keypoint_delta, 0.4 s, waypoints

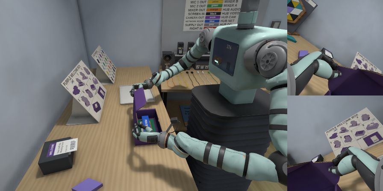R -63 439 814, -28 25 -93, -96 1 29, 1, tips 12 30 105, 18 42 105, 3 44 105. L -34 437 527, -48 8 87, 88 1 48, 1, tips 12 -31 105, 18 -44 106, 4 -45 106. Base. Camera 590, -1 48 88, 100 2 0

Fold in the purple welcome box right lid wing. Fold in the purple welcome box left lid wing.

R582509461400497546416497557t503521492i498486494m500496497 L574509556410500431428500424t503479491i499512494m500504497 B500500500
